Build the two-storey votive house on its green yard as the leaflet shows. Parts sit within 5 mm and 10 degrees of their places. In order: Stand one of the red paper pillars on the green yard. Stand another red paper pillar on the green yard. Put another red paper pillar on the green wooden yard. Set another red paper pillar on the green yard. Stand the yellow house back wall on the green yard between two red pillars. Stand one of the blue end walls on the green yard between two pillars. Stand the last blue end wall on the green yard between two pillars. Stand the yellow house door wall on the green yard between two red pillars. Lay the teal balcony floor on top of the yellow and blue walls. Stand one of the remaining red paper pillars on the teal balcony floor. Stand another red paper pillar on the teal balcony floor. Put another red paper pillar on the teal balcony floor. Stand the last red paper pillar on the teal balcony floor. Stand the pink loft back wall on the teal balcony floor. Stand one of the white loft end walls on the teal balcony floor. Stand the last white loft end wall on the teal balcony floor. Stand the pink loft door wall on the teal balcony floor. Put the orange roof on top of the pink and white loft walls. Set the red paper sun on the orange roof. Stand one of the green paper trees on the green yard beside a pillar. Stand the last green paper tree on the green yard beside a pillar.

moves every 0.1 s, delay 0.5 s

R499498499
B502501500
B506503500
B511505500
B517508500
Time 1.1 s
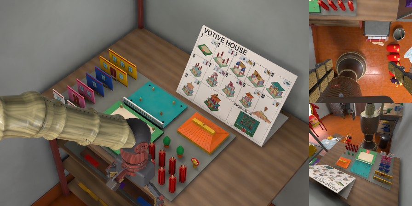C548 R488784417500600500579500438132e414653376

B523511500
B528514500
B532516499
B535518499
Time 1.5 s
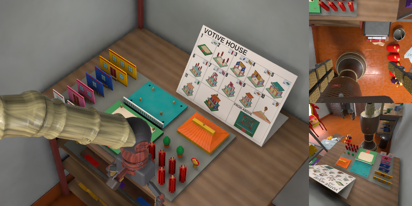C548 R488783419500600500579500438132e414653379

B538519500
B541520500
R499499500 B543521500
B543521499
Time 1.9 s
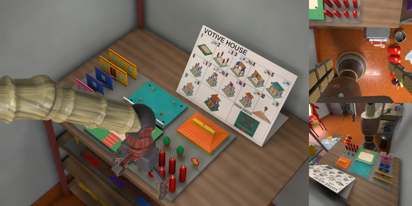C548 R491784430500600500579500438132e417653388

B543521499
B542521500
B540520500
B537518500
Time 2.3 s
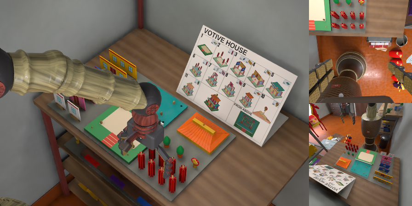C548 R495783448500600500579500438132e420653405

B534516500
B530515500
B526513499
B521510499
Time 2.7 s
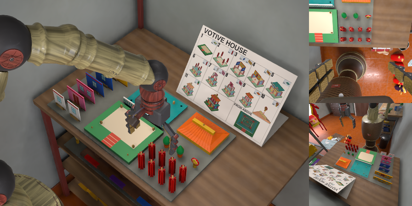C548 R499784468500600500579500438132e424653425

B515507500
B510505500
hold
hold
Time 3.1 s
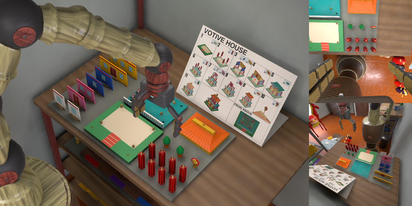C548 R502784484500600500578500438132e427652441

hold
hold
hold
hold
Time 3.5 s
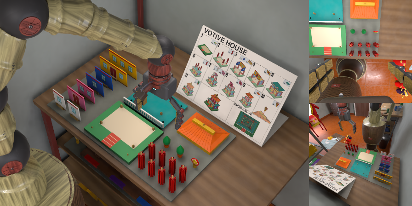C548 R504784490500600500578500438132e429652449

hold
hold
R498501500500497500460
R498506502500492500460
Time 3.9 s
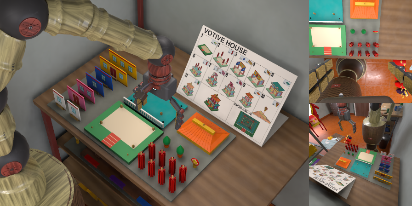C548 R504784490500600500578500438132e430653449

R498513504500485500460
R497518506500478500500
R495523507500473500500
R494526508501470500460
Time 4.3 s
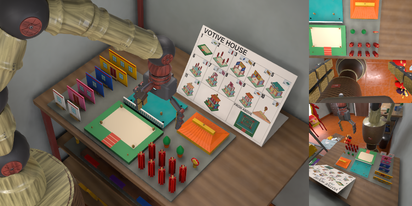C548 R504784490500600500579500438132e429653449

R494528508501468500460
R495527508501468500460
R495527509501468500460
R495527509501468499460
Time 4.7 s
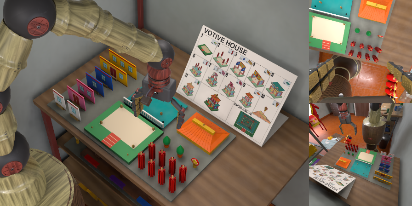C548 R503791492500600500592500461125e432654452

R495527509500468499460
R495527508500469500460
R495524508501471500460
R495522506501475500500
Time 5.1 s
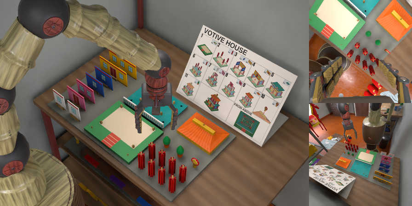C548 R501805497499600500599501514090e440660458

R497518505501481499500
R497516503501486500500
R498513502500492500500
R499511500500497500500
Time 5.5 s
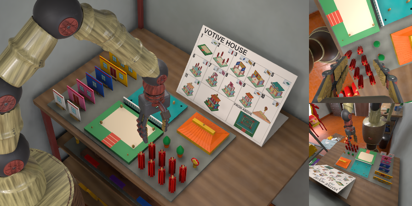C548 R499816500500600500585500552062e444664463

R500505500
R499500499
hold
hold
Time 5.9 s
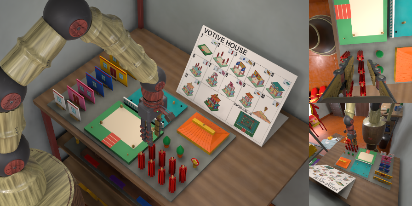C548 R498825503500600500568500573036e449670468

hold
hold
hold
R499497499
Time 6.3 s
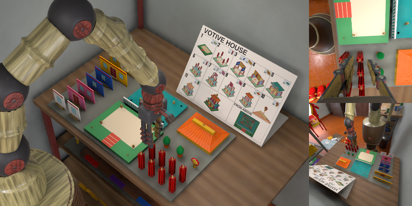C548 R498827503500600500567500574036e450671469

hold
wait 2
R499505500500499499500
R499513500
R498523500
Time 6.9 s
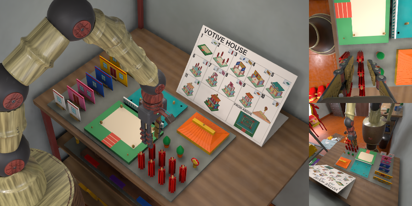C548 R498826503500600500568500574036e450671468

R498528500
R498523499
R499513499501500499483
R499506499
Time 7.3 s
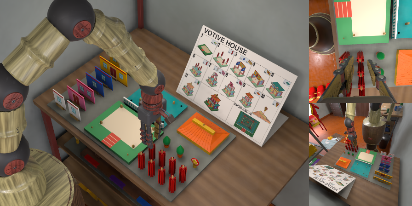C548 R498829503501600500567499574036e451672470

R499503499
hold
hold
hold
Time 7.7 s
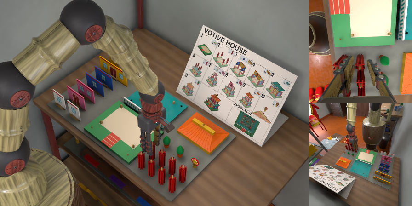C548 R498839503501600500567499574036e456678473

R499498499
hold
hold
R499499499500500500497
